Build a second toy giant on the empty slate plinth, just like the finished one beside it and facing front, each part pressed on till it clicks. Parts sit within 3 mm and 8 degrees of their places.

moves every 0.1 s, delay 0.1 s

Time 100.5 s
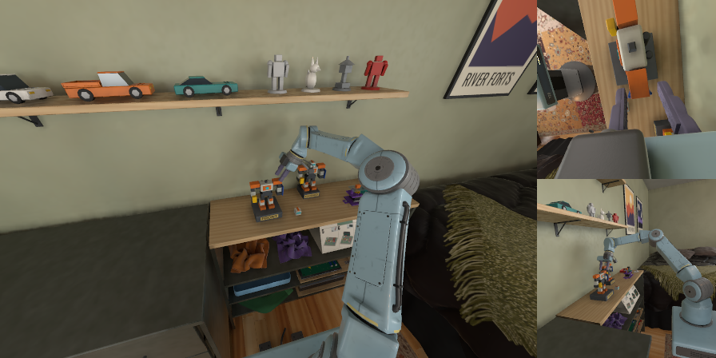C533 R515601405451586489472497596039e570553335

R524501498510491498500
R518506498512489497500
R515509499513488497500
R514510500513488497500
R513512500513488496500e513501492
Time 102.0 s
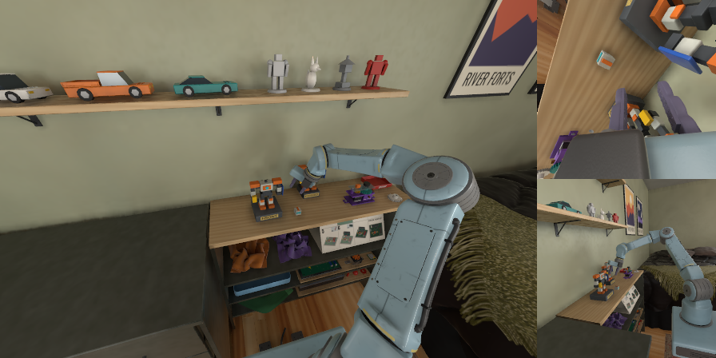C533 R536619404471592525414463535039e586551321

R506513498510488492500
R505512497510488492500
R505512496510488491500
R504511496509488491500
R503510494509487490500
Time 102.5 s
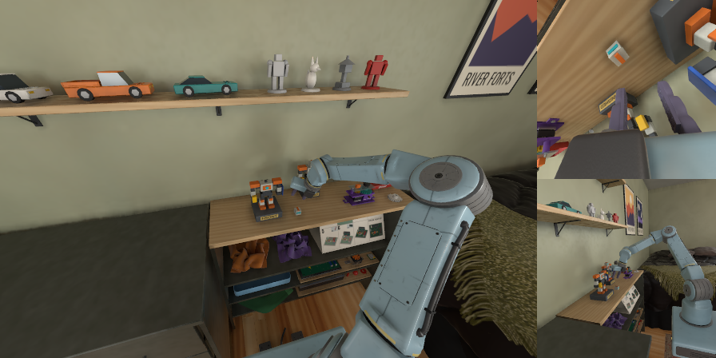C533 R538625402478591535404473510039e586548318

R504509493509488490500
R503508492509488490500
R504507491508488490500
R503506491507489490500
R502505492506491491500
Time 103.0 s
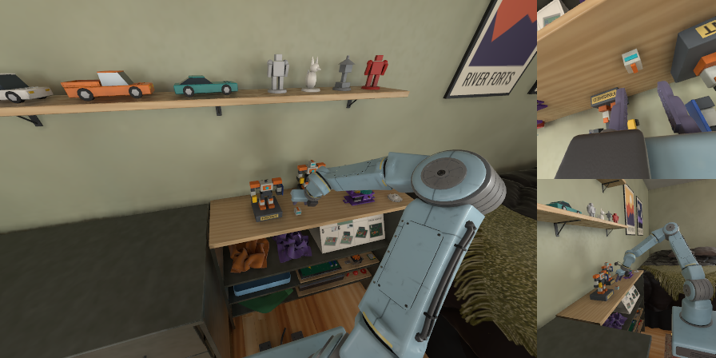C533 R540630397487588546402494483039e582543313

R502503493505493493500
R501501496503496496500
R500500499
hold
hold
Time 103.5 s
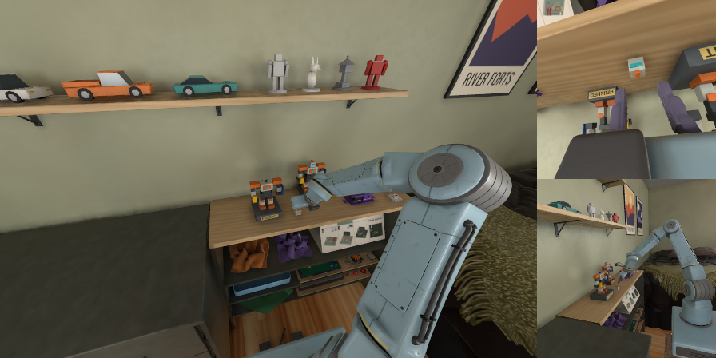C533 R540630396489586549403500478039e579540312

R497508505
R495517510
R495521513
R497519512e499512520
R498517511
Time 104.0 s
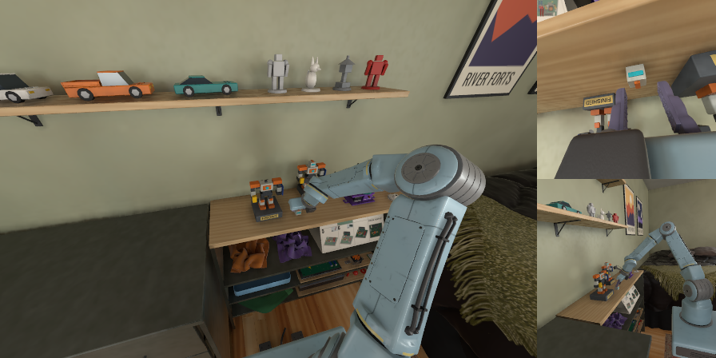C533 R538639401489587549403500478039e577545320

R498515509500500500496
R496510505
R496504501
R498501499
R499500500
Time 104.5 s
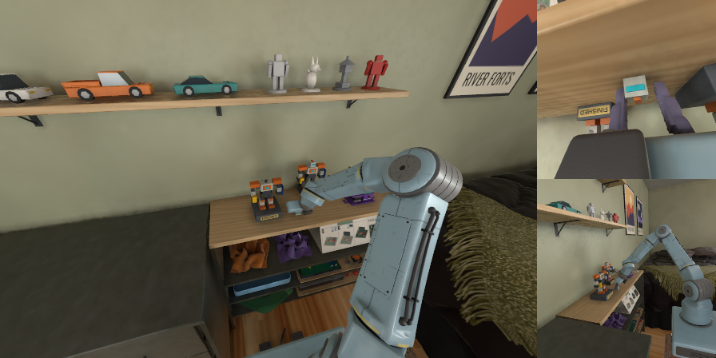C533 R537643403489587549403500478035e576547324

hold
R500500500500500500481
R500500500
hold
hold
hold
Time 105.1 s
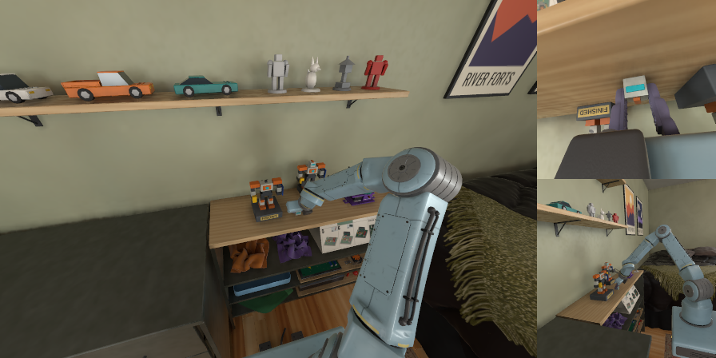C533 R537643403489587549403500478025e576547324

hold
R500499500
R500496500
R500492500
R500485500
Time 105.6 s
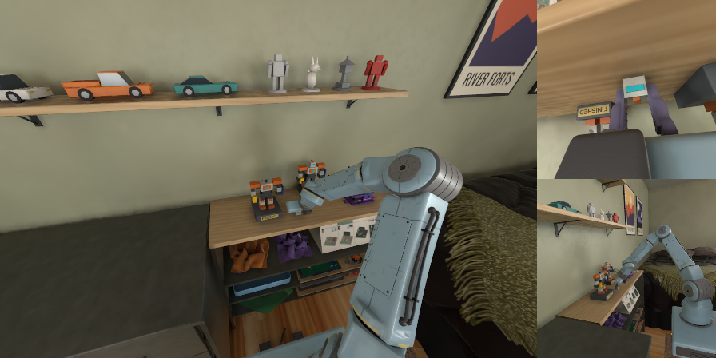C533 R536642403489587549403500478025e576547323

R500481500
R500487499
hold
hold
hold
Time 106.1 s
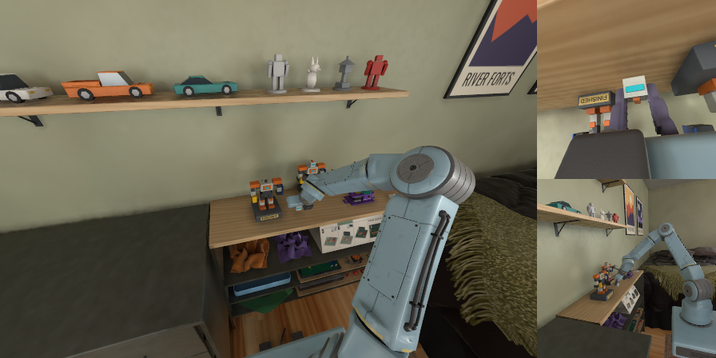C533 R536636403489587549403500478025e577545321

R497490497
R493479494
R488468492
R485461491500499500500
R482458491
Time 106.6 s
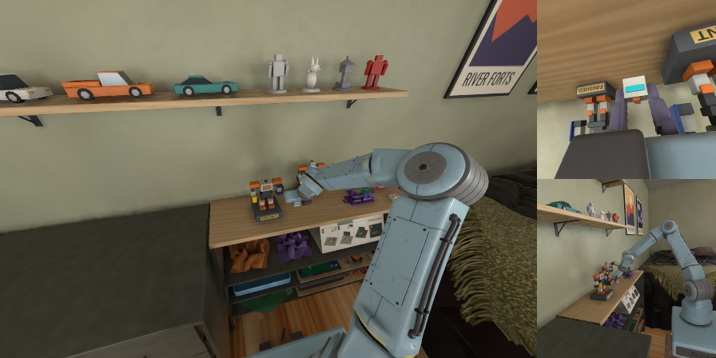C533 R532623400489586549403500477025e575540313

R479458493
R476460497e492492490
R473460499500499500500e490494495
R470464503
R465468506500499500500
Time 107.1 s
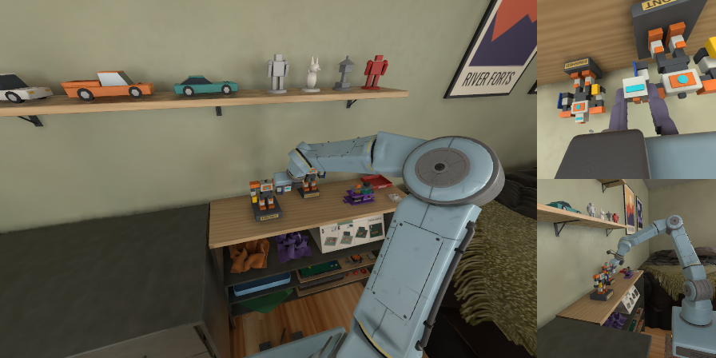C533 R518601398488587549403500476025e569535309

R463478513500498500500
R463487518
R470499518
R479504515
R490505509
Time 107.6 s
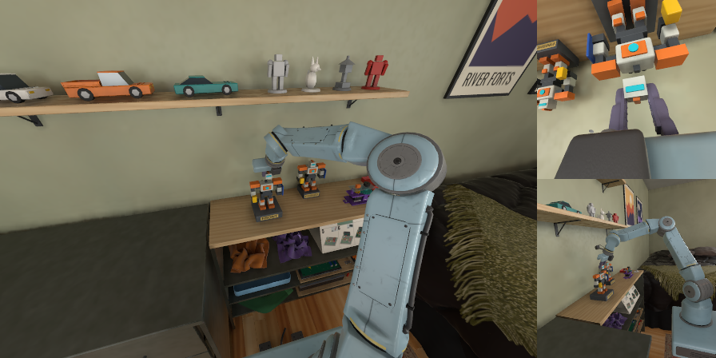C533 R500596407487587548403500474025e559538320

R497502503
R500500500
R501500500500499500500
hold
R500500500
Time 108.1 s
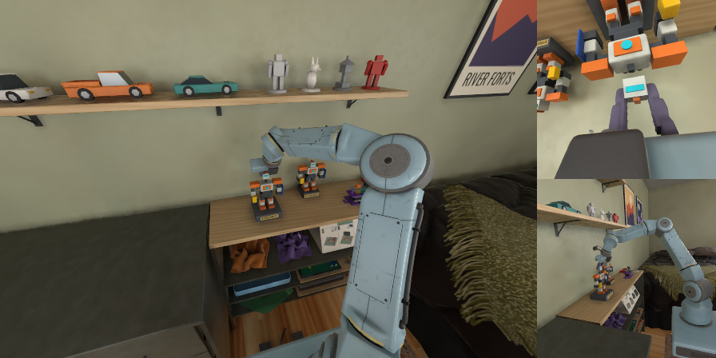C533 R500596407487587548404500473025e559539321

hold
R501503500
R502507500
R501508500
R500506500
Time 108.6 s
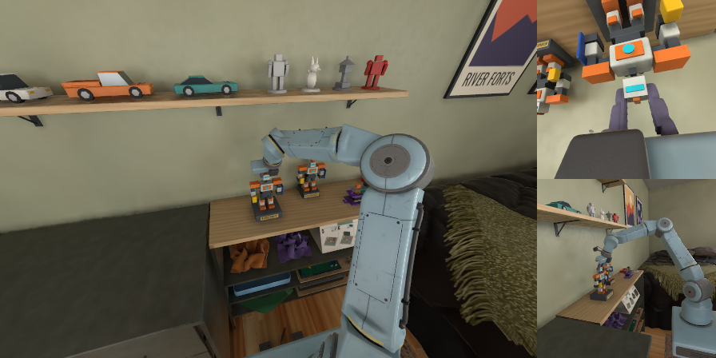C533 R501599407487587548404500473025e559539321

R500503500
hold
hold
R500501500
R500502500
R500504500
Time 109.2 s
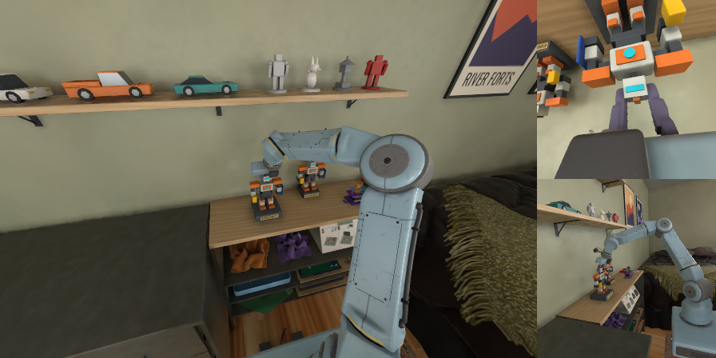C533 R501600407487587548404500473025e559539321

R500506500
R500507500
R500507500
R500504500
hold
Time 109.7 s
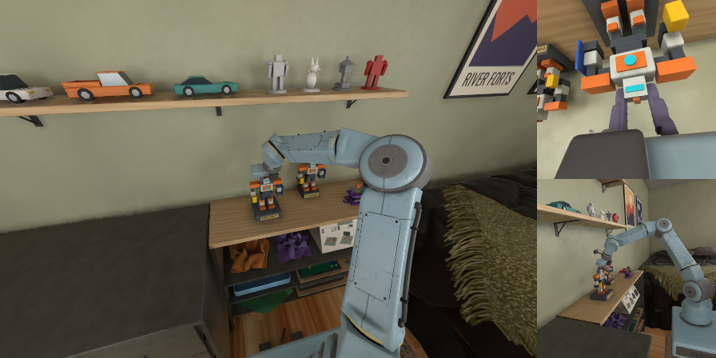C533 R501602407486586549404500473025e559540322

hold
R501506500
R501508500
R501509501
R501511501
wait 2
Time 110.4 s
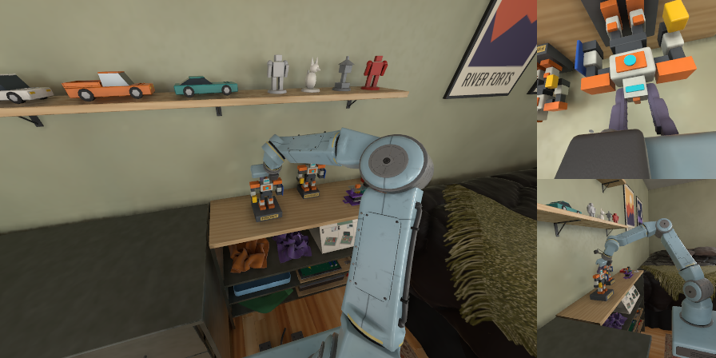C533 R501602408486586549404500473025e559540322

hold
R500506500
R500503500
R500502500
R500501500500500500500
R500499500
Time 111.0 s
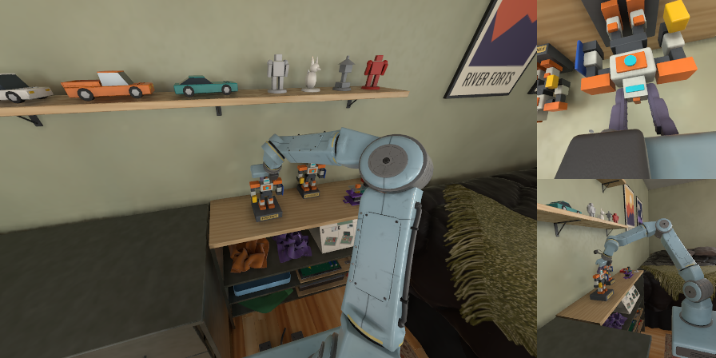C533 R501602407486586549404500473025e560539322

R500498500
hold
hold
R500500500
R501502500
hold
R501503500500500500514
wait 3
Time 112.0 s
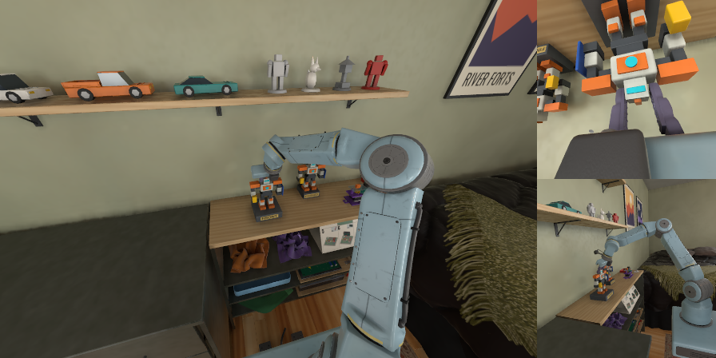C533 R501603407486586549404500473038e560540322

hold
R501499500
R502495499
R503488494
R504482489
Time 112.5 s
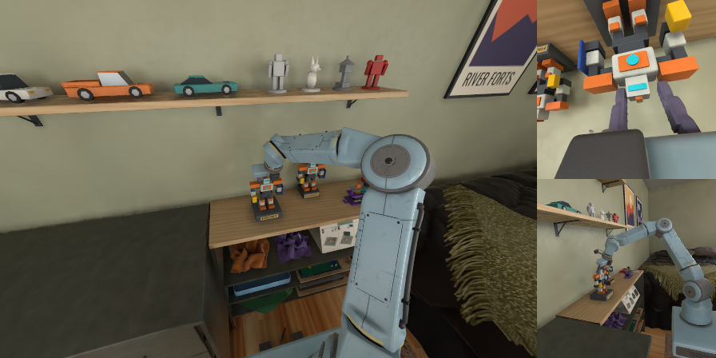C533 R502599405486586549404500473039e560538320

R505479485
R505477482e505489479
R507475474
R509476468
R509480465
